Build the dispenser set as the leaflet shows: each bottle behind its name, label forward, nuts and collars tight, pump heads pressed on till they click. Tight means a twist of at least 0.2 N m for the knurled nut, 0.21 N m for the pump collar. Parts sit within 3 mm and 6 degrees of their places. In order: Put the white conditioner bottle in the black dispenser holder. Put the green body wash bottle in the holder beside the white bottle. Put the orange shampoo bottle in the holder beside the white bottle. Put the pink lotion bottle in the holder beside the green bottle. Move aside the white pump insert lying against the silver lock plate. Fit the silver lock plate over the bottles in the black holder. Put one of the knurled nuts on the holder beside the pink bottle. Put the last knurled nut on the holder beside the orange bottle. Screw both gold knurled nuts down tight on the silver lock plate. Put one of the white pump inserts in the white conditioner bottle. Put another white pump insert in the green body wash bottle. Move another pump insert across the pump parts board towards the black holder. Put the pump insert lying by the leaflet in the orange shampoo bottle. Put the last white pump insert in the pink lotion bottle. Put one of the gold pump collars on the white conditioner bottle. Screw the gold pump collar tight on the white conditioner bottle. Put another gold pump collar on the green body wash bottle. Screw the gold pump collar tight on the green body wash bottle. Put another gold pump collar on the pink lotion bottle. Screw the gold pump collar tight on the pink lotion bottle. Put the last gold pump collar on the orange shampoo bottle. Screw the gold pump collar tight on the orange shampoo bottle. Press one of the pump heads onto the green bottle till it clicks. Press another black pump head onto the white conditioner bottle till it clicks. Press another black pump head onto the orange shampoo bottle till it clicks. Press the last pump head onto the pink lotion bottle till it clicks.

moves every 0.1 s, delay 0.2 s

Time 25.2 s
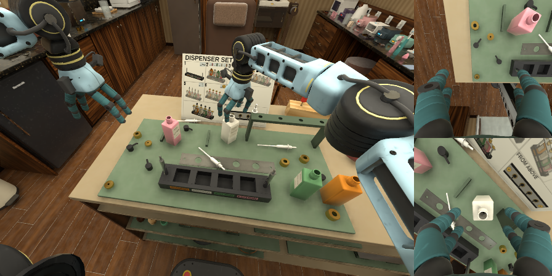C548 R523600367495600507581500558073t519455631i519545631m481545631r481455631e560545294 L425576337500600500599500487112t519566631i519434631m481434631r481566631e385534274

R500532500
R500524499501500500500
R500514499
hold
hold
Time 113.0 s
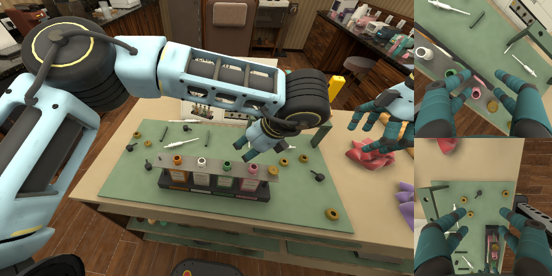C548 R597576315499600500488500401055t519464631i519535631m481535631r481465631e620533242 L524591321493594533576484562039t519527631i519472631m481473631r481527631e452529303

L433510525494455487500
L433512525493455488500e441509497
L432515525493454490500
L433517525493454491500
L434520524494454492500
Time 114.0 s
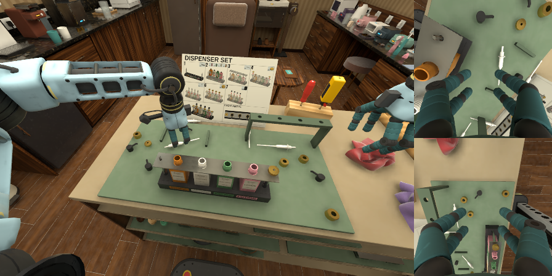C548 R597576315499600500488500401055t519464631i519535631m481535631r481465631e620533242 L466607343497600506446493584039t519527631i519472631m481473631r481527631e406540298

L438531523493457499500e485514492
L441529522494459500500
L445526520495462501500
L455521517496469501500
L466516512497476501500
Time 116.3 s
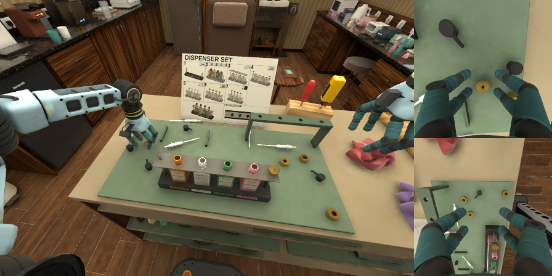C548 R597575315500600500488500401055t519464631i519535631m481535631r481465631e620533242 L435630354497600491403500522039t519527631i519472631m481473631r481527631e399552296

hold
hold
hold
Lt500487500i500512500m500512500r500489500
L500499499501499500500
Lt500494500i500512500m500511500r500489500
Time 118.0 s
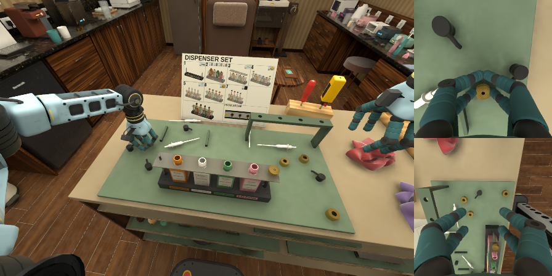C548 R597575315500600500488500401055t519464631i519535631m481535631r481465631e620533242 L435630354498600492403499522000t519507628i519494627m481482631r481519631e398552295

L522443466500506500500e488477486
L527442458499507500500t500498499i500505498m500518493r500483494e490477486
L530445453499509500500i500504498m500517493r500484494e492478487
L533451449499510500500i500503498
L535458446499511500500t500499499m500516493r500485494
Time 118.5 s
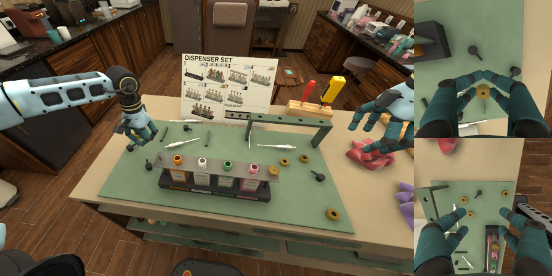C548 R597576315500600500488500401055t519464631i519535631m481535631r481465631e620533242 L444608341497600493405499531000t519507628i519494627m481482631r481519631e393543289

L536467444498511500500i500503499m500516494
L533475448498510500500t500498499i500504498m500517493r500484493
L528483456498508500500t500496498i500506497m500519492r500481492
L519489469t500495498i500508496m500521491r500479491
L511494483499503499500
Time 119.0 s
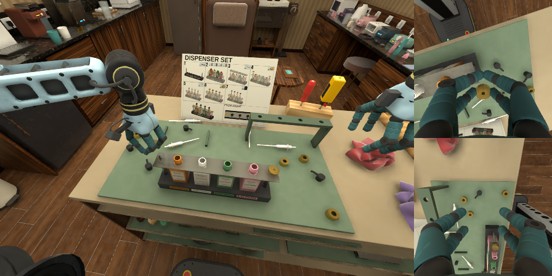C548 R597576315500600500488500401055t519464631i519535631m481535631r481465631e620533242 L458594319495600494411499545000t519507627i519494627m481482631r481519631e393538287

L504498492t500495498i500508496m500522490r500479491
hold
Lt500496498i500507497m500521491r500480492
Lm500520491
Lt500496499i500506497m500520492
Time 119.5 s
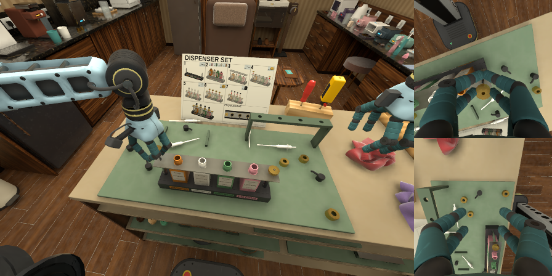C548 R597576315500600500488500401055t519464631i519535631m481535631r481465631e620533242 L461593315496600493412500547000t519507627i519495627m481482631r481519631e393537287

L499502499499500500500r500481492
L499504498t500497499
L499506498i500505497m500519492r500482493
L500506498t500498499i500504498m500518493r500483494
L500506499m500517493
L500506499i500504498r500484494
L499506499
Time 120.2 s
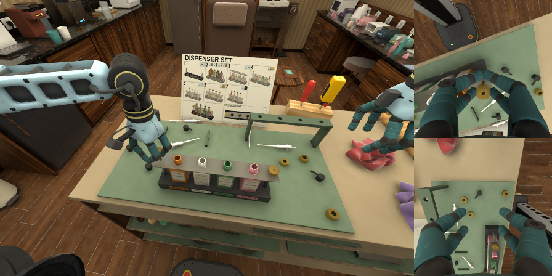C548 R597576315500600500488500401055t519464631i519535631m481535631r481465631e620533242 L461595315496600492412500547000t519507628i519494627m481482631r481519631e393538288

L499505499t500498499i500503499
L499503499
L499503499i500504498
Li500504498
L500503499
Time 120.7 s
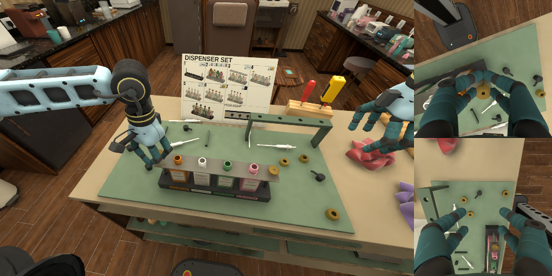C548 R597576315500600500488500401055t519464631i519535631m481535631r481465631e620533242 L461597315496600492412500547000t519507628i519494627m481482631r481519631e393539288

L500502499r500483494
L500503499
L499504499500500500500
L499505499
L499506499
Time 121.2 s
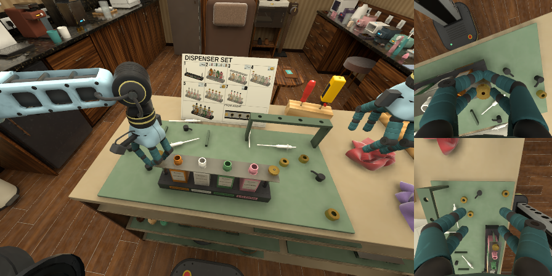C548 R597576315500600500488500401055t519464631i519535631m481535631r481465631e620533242 L461599315496600492412500547000t519507628i519494627m481482631r481519631e393539288

L500506499
hold
hold
hold
L499500498
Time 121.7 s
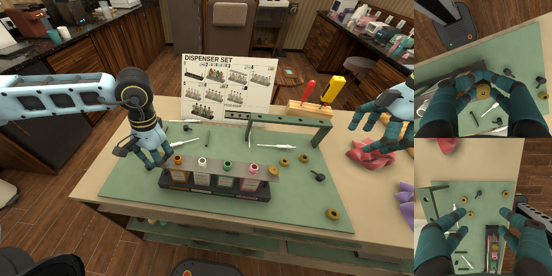C548 R597576315500600500488500401055t519464631i519535631m481535631r481465631e620533242 L461601315496600492412500547000t519507628i519494627m481483631r481519631e393540289

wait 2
R493501498500493500500t500505500i500495500m500495500r500505500
R486504498501485500500
R476507497501475500500t500505500i500495500m500495500r500505500
R468510497502467500500t500502500i500497500m500497500r500503500
R463512497502461500500t500507499i500489498m500489498r500511498
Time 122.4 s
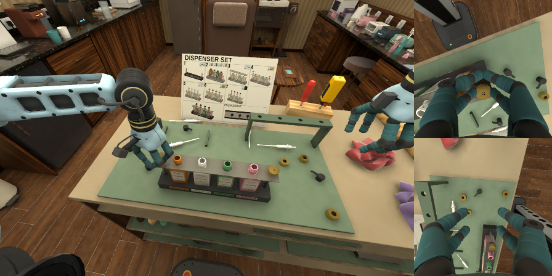C548 R592577314500600501507501400045t519469631i519531631m481531631r481469631e620533243 L461601315496600492412500547000t519507628i519494627m481483631r481519631e393540288

R460513496502457500500t500503500i500495500m500495500r500504500e496496509
R459513496503455500500t500508499i500487498m500487498r500513498
R458513496503455500500t500498501i500504501m500504501r500496501
R458513496503455500500
R458513496502455500500
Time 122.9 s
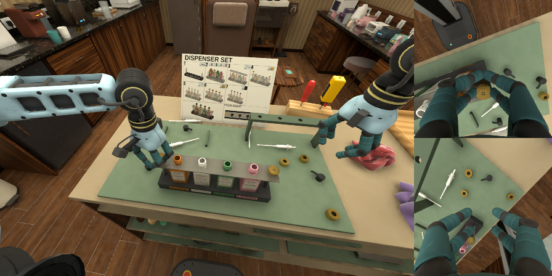C548 R577583314500600504560503420030t519475630i519521630m481521630r481478630e618532247 L461601315496600492412500547000t519507628i519494627m481483631r481519631e393540288

R458513496502455499500e490494519
R458514496503455499500e488493520
R458514496503455499500
R459513496503456499500
R462512496503459499500
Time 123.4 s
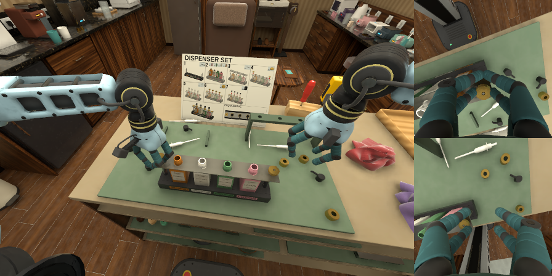C548 R560589313499600506597503474041t519471631i519529631m481529631r481471631e614529255 L461602315496600492412500547000t519507628i519494627m481483631r481519631e393540288

R466511497503463499500
R472509497502470499500
R479507498501478499500
R487503498501487500500
R494501499
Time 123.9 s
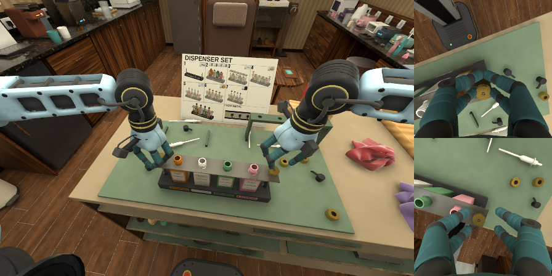C548 R546594312498600508597500525041t519471631i519529631m481529631r481471631e609529263 L461602315496600492412500547000t519507628i519494627m481482631r481519631e393540288

hold
hold
R500508500e498500502
R500516500
R500520500
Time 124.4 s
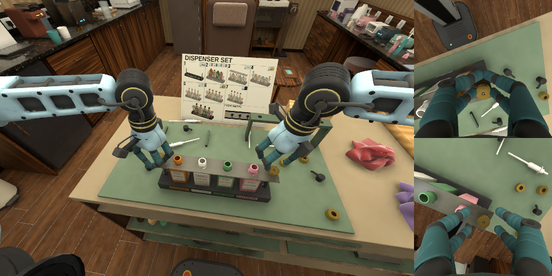C548 R545595312497600508595500530041t519471631i519529631m481529631r481471631e608529264 L461602315496600492412500547000t519507628i519494627m481482631r481519631e393540288

R500519499
R500512499
hold
hold
hold
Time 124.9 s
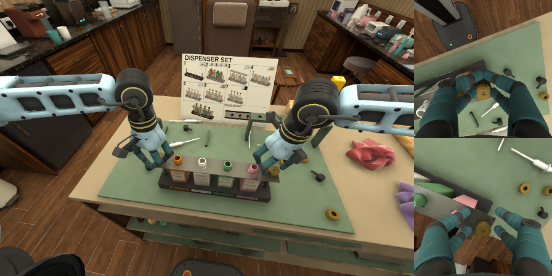C548 R545601312497600508595500530041t519471631i519529631m481529631r481471631e608531265 L461602315496600492412500547000t519507628i519494627m481482631r481519631e393540288

R500500498t500506500i500494500m500494500r500506500 L500499500500501500500
R500500499500503500500t500512500i500488500m500488500r500512500 L500499502500503500500
R502500499500513499500t500512500i500488500m500488500r500512500 L499499503501509500500
R504500500500526499500t500502499i500497499m500497499r500503499 L498500503501517500500
R506500500500542500500t500505497i500491496m500490496r500510496e496492500 L497500504501528500500e501499500
R508500499500554500500t500511495i500482492m500480491r500520491 L496499505500536500500e500498500
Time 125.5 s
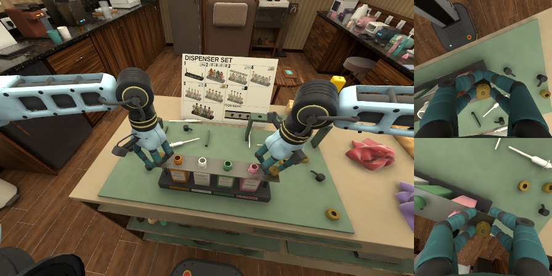C548 R546602313499600508599500517019t519482631i519518631m481521632r481480631e608530266 L461602316495600492416500555000t519507628i519494627m481482631r481519631e394540289

R509500497500561500500t500516494i500476489m500473488r500526488 L496499506500542500500e501500501
R509499496500564499500t500511496i500483492 L497499506500544500500e501500501
R508499494500565499500t500505498i500491496m500475489r500524489 L498499506501544500500
R507499492500566499500i500492496 L498499506501544500500
R505500491500566500500 L499499507501545500500
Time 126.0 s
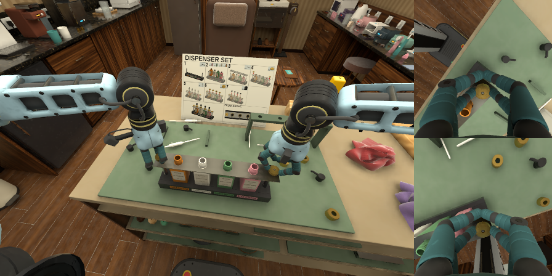C548 R550602311506600506570500429000t519492627i519503625m481518630r481482630e606526265 L459602318492600497466500594000t519507628i519494627m481481631r481518631e394540289

R504500490500565500500e494490499 L500499507501545500500
R502499490500565500500 L501499507501544500500
R500499489500565499500e497497501 L502499506501544500500
R498500489500566499500e499501502 L503499506501544500500
R496500490500566500500e499500502 L504499506500544500500
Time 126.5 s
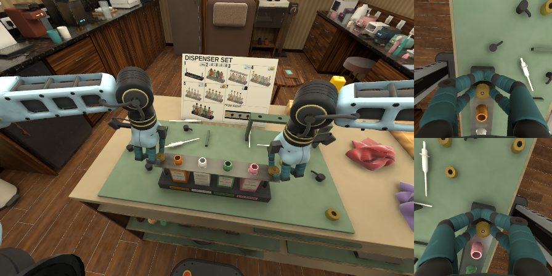C548 R551602308508600499491500400000t519492627i519503625m481518630r481482630e605523264 L459602321491600502525500597000t519507628i519494627m481481631r481517631e394541289

R495500491500565500500e498498501 L504499505500544500500
R494500492499565500500e501502501 L505499505501544500500r500485494
R492500494499565500500e501502501 L505499504501544500500
R491500495500565500500e499498500 L506499503501544500500
R491500497500565500500e496493499 L506499502500544500500
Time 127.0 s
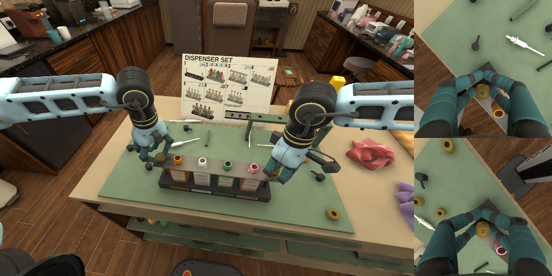C548 R549602304504600492413500451000t519492627i519503625m481518630r481482630e605523265 L460601323494600507579500562000t519507628i519494627m481481631r481517631e393542289

R491500498500564500500 L506499502500543499500
R492499500500556501500 L505499501500537499500
R493499500500545501500 L504499500500530500500
R496500500500528500500 L503499499500519500500m500518493
hold
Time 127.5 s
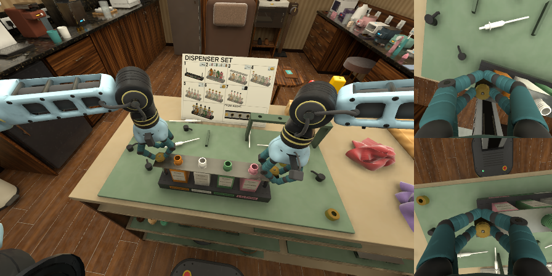C548 R544602304496600492408500540000t519492627i519503625m481518630r481482630e603520264 L463602324500600509600500504000t519507628i519494627m481481631r481518631e393543289

hold
hold
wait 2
R500499499500499500500t500504498i500494497m500477490r500523490 L500499500500499500500t500499500i500503499m500517494r500485495
R500499499500497501500t500496501i500503501m500487495r500513495 L500499500500497500500t500506501i500495501m500508497r500493497
R502499498500487501500t500486504i500517505m500502500r500498500 L499499500500490500500t500516503i500484504m500497500r500504500e502496501
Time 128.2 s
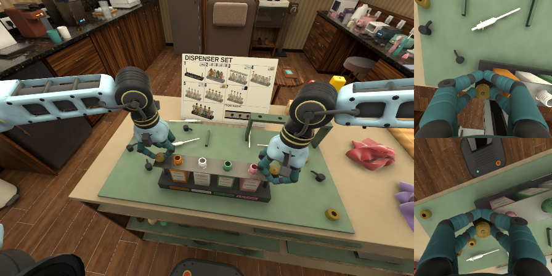C548 R544602304496600492411500546000t519492627i519504625m481518630r481482630e602520263 L463602324500600509600500500000t519507628i519494627m481481631r481518631e393543289

R504499498500474500500t500482504i500523506m500509501r500491501 L498499500500481500500t500519503i500479504m500491500r500509500
R506499498500458500500m500510501r500491501 L496500499500470500500m500491500r500510500
R508499498500446500500m500509501r500492501 L494500497500461500500r500507500
R509499500500439500500t500497500m500504500r500497500 L494500496500456500500m500497500r500503500
R510500501500436500500m500501500e503508503 L494499495500454500500e502496501
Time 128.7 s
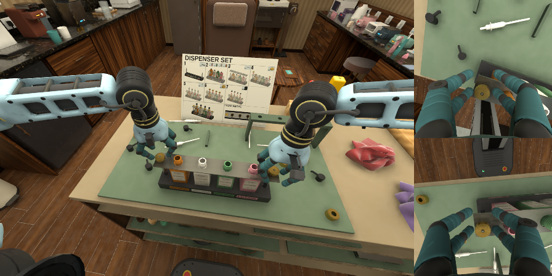C548 R546602303500600491400499495036t519473631i519526631m481528631r481472631e604522264 L462602324497600508593500537037t519527631i519474631m481472631r481528631e393543289

R509500503500435500500e502507503 L495499494500453501500m500501500e503495501
R508500504500435500500i500501500e502507502 L495499494500453501500e503495502
R506499505500435500500e503508502 L496500493500453500500e502497501
R505500507501434500500e503508502 L497500493500453500500
R504499508501434500500e503507502 L497500492500453500500
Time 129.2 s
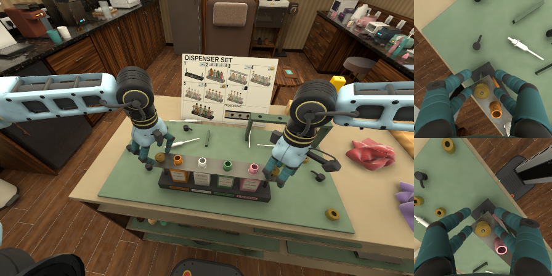C548 R550602305506600494439499421038t519472631i519527631m481528631r481472631e606526265 L459601322493600505554500584038t519527631i519473631m481473631r481528631e394541289

R502500508500435500500e503507502 L498499492500453500500
R500499508500435500500e503507502 L499499492500453500500
R498500508500435500500e503508502 L501499492500453500500
R497500508501435500500e503508501 L502500493500453500500
R495500507501435500500e503508501 L503500492500453500500
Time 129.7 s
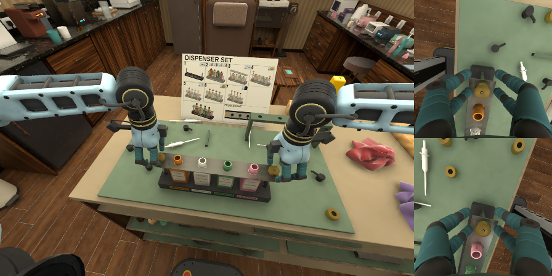C548 R551602309508600502530499405039t519472631i519527631m481528631r481472631e607529266 L459601319491600499487500599039t519527631i519473631m481473631r481528631e394540289

R493500506501435500500e504508501 L503500493500453500500
R492499504500435501500e503508501 L504499493499453500500
R491499502500435500500e503507501 L504499494499453500500
R491499501500436500500e503508501 L505500494500454500500
R492500500500444500500e503507501 L505500495500460500500
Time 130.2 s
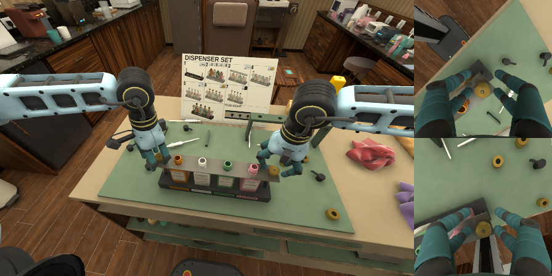C548 R547601312503600508596499471039t519472631i519527631m481528631r481472631e608532266 L460601316494600493426500567039t519527631i519473631m481473631r481528631e394539289

R494500499500455501500e503506500 L504499496500468499500
R496500499500472501500 L503499498500480499500
hold
L500500499500497500500
L500500499
